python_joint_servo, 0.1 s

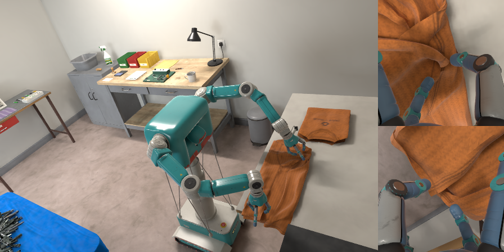R joints 68 40 -54 63 73 -92 27, 587 -270 858, 0 0 -100, 100 10 0, 40, tips 0 -27 123, 92 0 112, 0 27 123, -90 0 113. L joints 101 29 -122 62 -81 43 87, 670 194 868, 44 10 -89, 75 50 43, 35, tips 0 25 123, 96 0 109, 0 -23 123, -96 0 108. Torso joints 415. Base. Camera 968 -1074 2000, -54 65 -54, 84 50 -23
right.servo_j([1.187, 0.693, -0.948, 1.093, 1.269, -1.600, 0.463])
right.gripper.move(0.040)
right.move_thumb(0.000, -0.027, 0.123)
right.move_index(0.092, 0.000, 0.112)
right.move_middle(0.000, 0.027, 0.123)
right.move_ring(-0.090, 0.000, 0.113)
left.servo_j([1.765, 0.514, -2.138, 1.078, -1.419, 0.752, 1.526])
left.gripper.move(0.035)
left.move_thumb(0.000, 0.025, 0.123)
left.move_index(0.096, 0.000, 0.109)
left.move_middle(0.000, -0.023, 0.123)
left.move_ring(-0.096, 0.000, 0.108)
torso.move(0.415)
base.move(0.000, 0.000, 0.000)

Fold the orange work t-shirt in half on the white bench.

right.servo_j([1.208, 0.706, -0.936, 1.109, 1.280, -1.633, 0.470])
right.move_index(0.096, 0.000, 0.108)
right.move_ring(-0.094, 0.000, 0.110)
left.servo_j([1.796, 0.543, -2.125, 1.111, -1.401, 0.779, 1.517])
left.gripper.move(0.039)
left.move_thumb(0.000, 0.026, 0.123)
left.move_index(0.097, 0.000, 0.109)
left.move_middle(0.000, -0.026, 0.123)
left.move_ring(-0.097, 0.000, 0.108)
